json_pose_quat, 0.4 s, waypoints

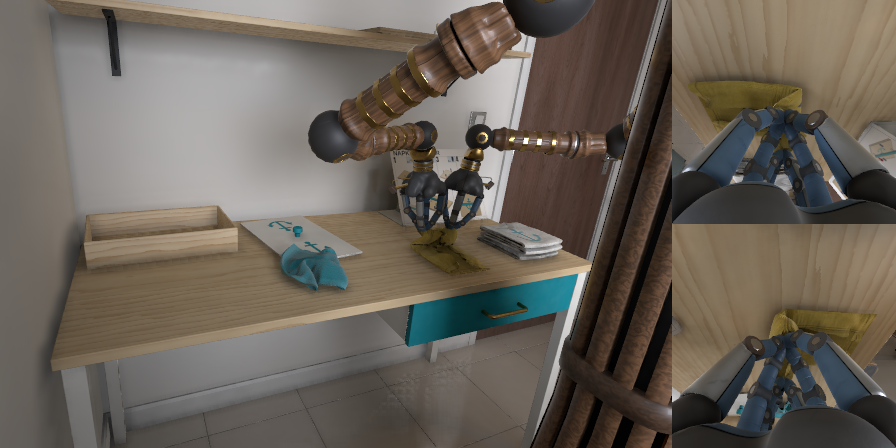R 589 -108 86, 1 17 -99, -70 70 12, 1, tips 0 -7 179, 11 0 178, -1 14 179, -8 3 181. L 590 9 91, 1 -17 -99, 71 69 -11, 1, tips 0 10 180, 10 1 179, -1 -11 179, -13 -3 181. Base. Camera -416 814 498, 85 -42 -32, -42 -90 7
{"right": {"position": [0.589, -0.108, 0.086], "rotation": [0.036, -0.377, 0.922, 0.079], "gripper": 0.001, "thumb": [0.000, -0.007, 0.179], "index": [0.011, 0.000, 0.178], "middle": [-0.001, 0.014, 0.179], "ring": [-0.008, 0.003, 0.181]}, "left": {"position": [0.590, 0.009, 0.091], "rotation": [0.038, 0.384, 0.919, -0.078], "gripper": 0.001, "thumb": [0.000, 0.010, 0.180], "index": [0.010, 0.001, 0.179], "middle": [-0.001, -0.011, 0.179], "ring": [-0.013, -0.003, 0.181]}, "base": [0.000, 0.000, 0.000]}

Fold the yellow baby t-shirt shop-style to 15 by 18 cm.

{"right": {"position": [0.561, -0.105, 0.083], "rotation": [0.035, -0.377, 0.922, 0.079], "gripper": 0.000, "thumb": [0.000, 0.022, 0.159], "index": [-0.027, -0.001, 0.150], "middle": [0.000, -0.025, 0.150], "ring": [0.034, 0.000, 0.146]}, "left": {"position": [0.557, 0.012, 0.087], "rotation": [0.033, 0.384, 0.919, -0.079], "gripper": 0.000, "thumb": [0.000, -0.005, 0.172], "index": [-0.008, 0.000, 0.168], "middle": [0.000, 0.009, 0.167], "ring": [0.011, 0.000, 0.167]}}
